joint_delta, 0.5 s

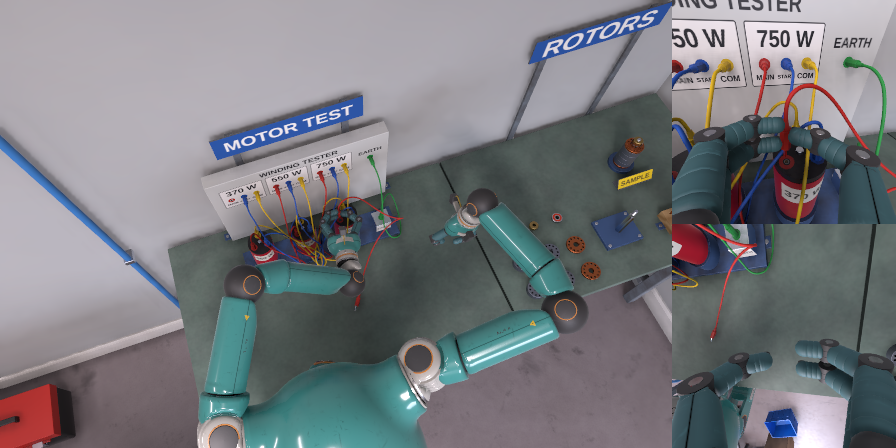R joints 103 121 -75 112 119 -81 106, 393 -439 192, 9 20 -98, 0 -98 -20, 22, tips 0 -20 130, 12 19 131, -12 19 130. L joints 136 9 -108 92 -151 86 33, 575 -184 195, 97 -15 -17, -16 -99 -5, 4, tips 0 13 131, 12 -7 130, -12 -9 132. Torso joints 394. Base. Camera -91 -37 1548, 42 -9 -90, -31 -95 -5

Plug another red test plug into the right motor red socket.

R499499498499499502500501t500499500i500501500m500500500 L494478474486498498520496t500481486i500513492m500517490 B500500500
